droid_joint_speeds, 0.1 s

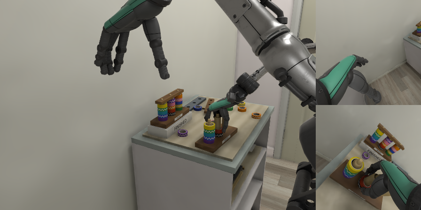R joints 79 45 -98 122 32 -77 90, 444 -87 65, 0 0 -100, 100 -4 0, 36, tips 15 17 125, 24 67 126, 7 70 125, -11 43 56, -22 42 51. L joints 13 87 34 108 89 -95 16, 406 437 422, 0 0 -100, -100 0 0, 96, tips 15 12 123, 21 -106 124, 4 -106 125, -13 -107 122, -28 -104 102. Torso joints 276. Base. Camera 105 811 532, 53 -77 -36, -83 -55 -5

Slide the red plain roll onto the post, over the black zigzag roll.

[0.01, -0.01, 0.01, 0.00, 0.02, -0.01, -0.01, 0.60, -0.002, -0.020, 0.003, 0.002, 0.016, 0.003, 0.001, 0.017, 0.004, 0.000, 0.000, 0.000, 0.000, 0.000, 0.000, 0.00, 0.00, 0.00, -0.01, 0.00, 0.01, 0.00, 0.00, 0.000, 0.000, 0.000, 0.000, 0.000, 0.000, 0.000, 0.000, 0.000, 0.000, 0.000, 0.000, 0.000, 0.000, 0.000, 0.000, 0.000, 0.000, 0.00]
